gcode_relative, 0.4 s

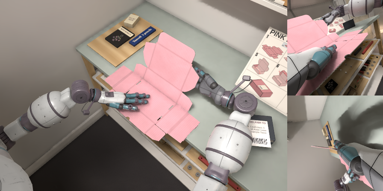R 848 78 1000, -53 75 40, 35 62 -70, 33, tips 72 128 91, 37 174 123, 7 189 126. L 644 266 751, 16 -27 -95, -84 47 -28, 36, tips 72 -128 92, 37 -177 120, 6 -193 121. Base. Camera 339 -283 1780, 35 45 -82, 72 -69 -7

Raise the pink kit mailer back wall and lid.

T1 G91 G1 X-40.9 Y-5.6 Z-16.5 A-1.7 B-13.3 C7.5 S33.2
T1 M100 (index) 0.7 0.0 0.9
T2 G91 G1 X0.0 Y0.0 Z0.0 A0.0 B0.0 C0.0 S21.1
T2 M100 (index) 1.7 0.2 -0.4
T2 M100 (middle) 0.0 3.6 2.8
